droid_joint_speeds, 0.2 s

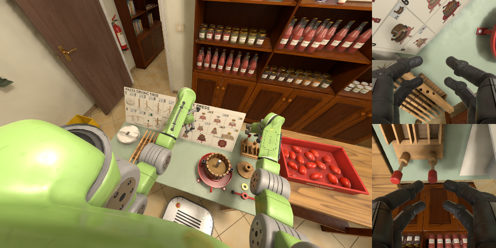R joints 3 17 38 43 157 89 55, 694 -215 146, 39 4 -92, -10 100 0, 28, tips 18 -22 146, 18 22 146, -18 22 146, -18 -22 146. L joints 0 -11 78 41 52 -137 103, 521 196 209, 0 -1 -100, -63 -78 1, 34, tips 19 25 146, 18 -25 147, -18 -25 146, -18 25 146. Torso joints 818. Base. Head 22 54. Camera 103 28 856, 55 23 -81, 38 -93 0

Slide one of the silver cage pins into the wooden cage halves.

[0.00, 0.02, -0.01, -0.01, 0.00, 0.00, 0.00, 0.77, 0.000, 0.000, 0.000, 0.000, 0.000, 0.000, 0.000, 0.000, 0.000, 0.000, 0.000, 0.000, 0.00, 0.14, -0.43, 0.47, 0.24, -0.34, 0.25, 0.73, 0.000, 0.000, 0.000, 0.000, 0.000, 0.000, 0.000, 0.000, 0.000, 0.000, 0.000, 0.000, 0.000, 0.000, 0.000, 0.00, 0.00, 0.00]
